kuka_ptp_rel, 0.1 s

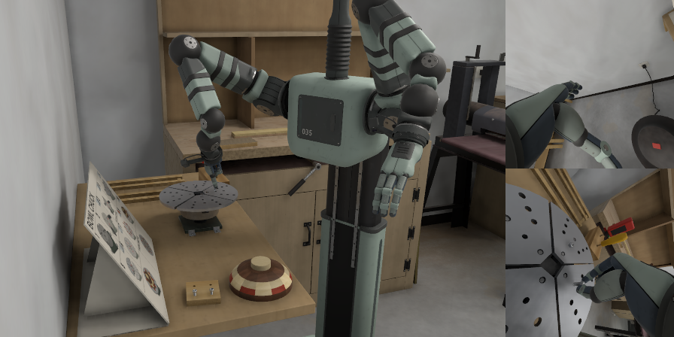R joints 129 33 21 140 65 -22 115, 213 -328 135, -18 11 -98, -63 -77 3, 1, tips 13 28 104, 13 47 106, 6 37 57, -8 35 51. L joints 159 -13 -51 131 -41 -3 -12, 416 351 319, -1 1 -100, -98 -18 0, 81, tips 13 31 88, 18 -110 90, 4 -111 90, -11 -111 88. Torso joints 819. Base. Camera 1191 690 654, -71 -63 -32, -66 75 1

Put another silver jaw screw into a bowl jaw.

R: PTP_REL {A1 -0.18, A2 0.01, A3 -0.04, A4 0.05, A5 -0.08, A6 0.21, A7 0.11}
R: GRIP(0.0)
